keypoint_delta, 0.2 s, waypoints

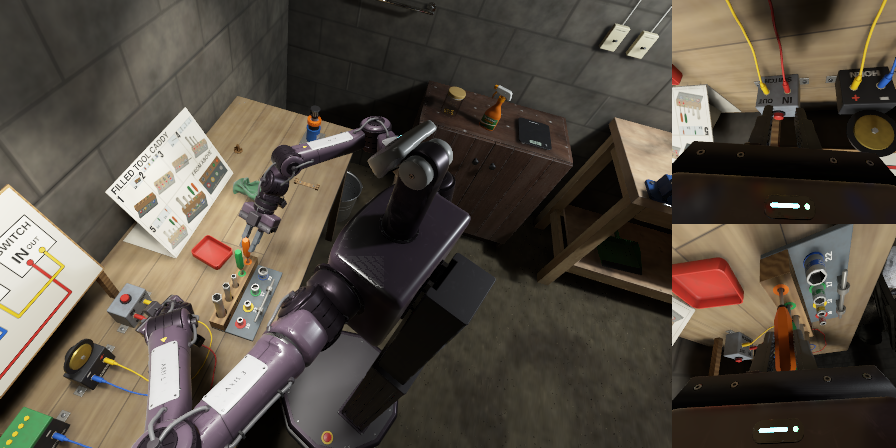R -146 955 617, -34 77 -55, 85 0 -52, 23. L -357 962 383, -56 76 33, -51 -1 -86, 27. Base. Camera 1100, 10 79 60, 99 -13 0

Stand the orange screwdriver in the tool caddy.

R500501500488500508514499493 L500500500 B500500500
